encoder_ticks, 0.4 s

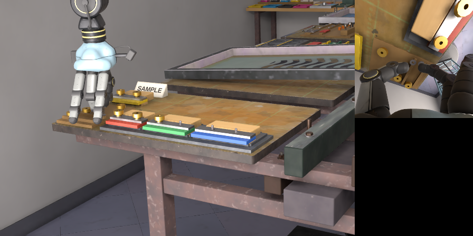R joints -62 29 -38 139 50 24 96, 433 205 37, 1 3 -100, -43 -90 -3, 20, tips 0 -23 158, 30 122 159, 0 20 160, -30 124 158. Torso joints 588. Base. Camera 295 -1281 431, 21 94 -28, 97 -24 -6
1339,2373,1610,3630,2617,2325,3139,20,0,-23,158,30,122,159,0,20,160,-30,124,158,588,0,0,2048

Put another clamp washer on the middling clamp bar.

1339,2375,1615,3631,2624,2321,3142,20,0,-23,158,30,126,156,0,20,160,-30,124,158,588,0,0,2048
